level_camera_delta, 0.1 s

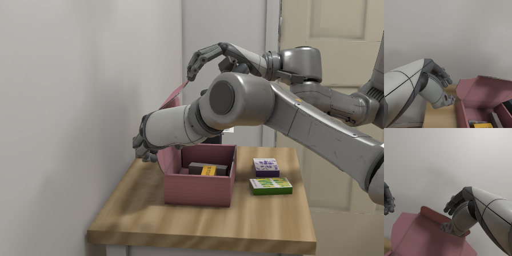R 16 215 1103, -80 58 -14, -59 -81 3, 29, tips 15 28 134, 24 73 136, 7 73 135, -11 73 132. L -49 291 922, -4 63 77, 100 -1 7, 30, tips 15 -27 134, 25 -73 136, 7 -73 135, -11 -74 132. Camera 449, 0 27 96, 100 0 0

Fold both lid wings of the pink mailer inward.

R520494519493500490501t500500500i501501499r500501500 L475492512506499502501t500499500i500500500m500500500r500500500
